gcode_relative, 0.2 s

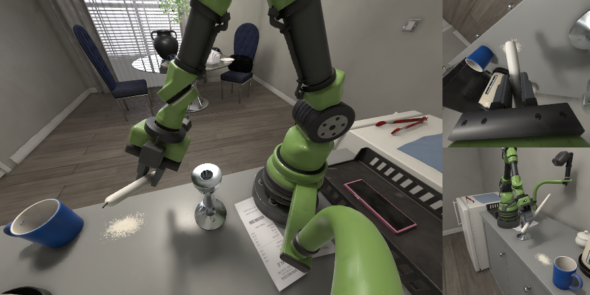R 265 207 171, 28 41 -87, -84 -33 -43, 19. Camera 41 306 415, 37 -66 -66, -87 -49 0

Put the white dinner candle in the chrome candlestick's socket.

G91 G1 X-12.1 Y-7.2 Z25.1 A6.9 B4.6 C1.4 S0.3
